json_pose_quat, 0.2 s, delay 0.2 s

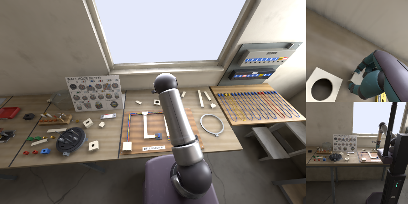R 698 -5 868, 0 0 -100, 95 -30 0, 12, tips 15 28 125, 15 66 126, 6 44 74, -10 40 66, -22 39 59. Base. Head -4 51. Camera 20 149 1672, 63 -4 -77, -7 -100 0
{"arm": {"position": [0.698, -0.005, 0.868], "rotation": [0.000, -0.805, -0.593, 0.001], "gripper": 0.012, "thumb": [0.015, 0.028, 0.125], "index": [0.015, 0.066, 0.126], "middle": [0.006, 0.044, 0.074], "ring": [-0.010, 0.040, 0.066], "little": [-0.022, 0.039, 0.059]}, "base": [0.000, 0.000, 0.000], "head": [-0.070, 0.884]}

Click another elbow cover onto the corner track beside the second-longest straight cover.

{"arm": {"position": [0.674, -0.004, 0.907], "rotation": [-0.003, -0.836, -0.548, -0.002], "gripper": 0.000, "thumb": [0.017, 0.050, 0.118], "index": [0.018, 0.045, 0.119], "middle": [0.006, 0.044, 0.068], "ring": [-0.010, 0.040, 0.061], "little": [-0.021, 0.040, 0.055]}}
